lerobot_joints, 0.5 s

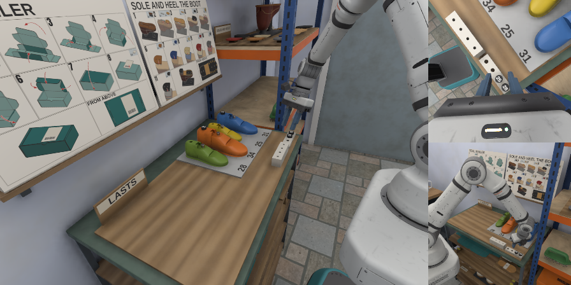R joints 35 34 109 27 46 -128, 498 -221 78, 11 33 -94, 95 -30 0, 36. Torso joints 482. Base. Camera 145 565 501, 61 -61 -51, -73 -68 -7
{"j1.pos": 35.3, "j2.pos": 34.3, "j3.pos": 109.0, "j4.pos": 27.0, "j5.pos": 46.3, "j6.pos": -128.2, "grip.pos": 33, "t1.pos": 482.0, "forward.pos": 0.0, "left.pos": 0.0, "turn_left.pos": 0.0}

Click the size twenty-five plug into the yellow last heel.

{"j1.pos": 36.4, "j2.pos": 36.5, "j3.pos": 109.1, "j4.pos": 27.3, "j5.pos": 45.0, "j6.pos": -131.6, "grip.pos": 33, "t1.pos": 482.1, "forward.pos": 0.1, "left.pos": 0.0, "turn_left.pos": 0.0}
